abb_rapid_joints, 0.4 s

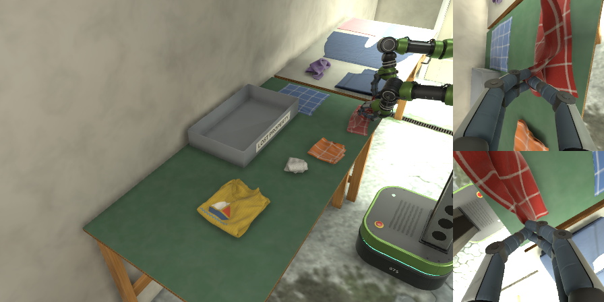R joints -26 -7 100 23 -109 50, 371 -53 120, 22 -1 -97, 91 -36 21, 0, tips 0 -2 145, 12 3 146, -12 5 147. L joints -3 -28 107 18 -72 -15, 371 128 101, 70 -36 -62, -67 -3 -74, 0, tips 0 8 146, 12 -5 147, -12 -4 147. Torso joints 803. Base. Camera 31 1598 1004, 48 -61 -62, -80 -59 -4
T_ROB_R: MoveAbsJ [-25.6,-6.8,100.4,23.4,-109.4,49.9], vmax, fine, tool0;
T_ROB_R: g_MoveTo 0.0;
T_ROB_R: Set_thumb [0.0,-1.9,145.2];
T_ROB_R: Set_index [11.5,3.0,146.1];
T_ROB_R: Set_middle [-11.5,4.6,147.3];
T_ROB_L: MoveAbsJ [-3.4,-28.5,106.8,17.8,-71.8,-14.5], vmax, fine, tool0;
T_ROB_L: g_MoveTo 0.0;
T_ROB_L: Set_thumb [0.0,7.6,145.8];
T_ROB_L: Set_index [11.5,-4.6,147.1];
T_ROB_L: Set_middle [-11.5,-3.9,146.9];
Set_torso [803.3];
Set_base [0.0,0.0,0.0];

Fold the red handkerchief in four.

T_ROB_R: MoveAbsJ [-25.5,-6.7,99.6,23.3,-108.8,49.6], vmax, fine, tool0;
T_ROB_R: Set_thumb [0.0,14.4,135.7];
T_ROB_R: Set_index [11.5,-8.8,140.0];
T_ROB_R: Set_middle [-11.5,-10.6,139.8];
T_ROB_L: MoveAbsJ [-3.5,-28.3,105.9,17.8,-71.1,-14.7], vmax, fine, tool0;
T_ROB_L: Set_thumb [0.0,-6.9,138.8];
T_ROB_L: Set_index [11.5,7.6,141.6];
T_ROB_L: Set_middle [-11.5,7.7,141.6];
Set_torso [812.8];
Set_base [0.0,-0.2,0.0];
